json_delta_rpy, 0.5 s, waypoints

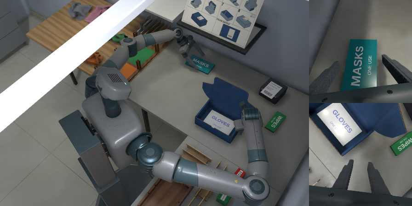R 610 -302 155, 22 16 -96, 86 -50 12, 40. L 822 316 40, 32 -56 -77, -86 -50 0, 119. Base. Camera -160 -777 1598, 28 52 -81, 81 -57 -8

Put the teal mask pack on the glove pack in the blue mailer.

{"right": {"position": {"x": 0.1, "y": 0.1, "z": 0.0}}, "left": {"position": {"x": 0.2, "y": 0.0, "z": -21.8}, "rotation": {"roll": 0.1, "pitch": 0.0, "yaw": 0.1}}, "base": {"forward": 0.0, "left": -0.1, "turn_left": 0.0}}
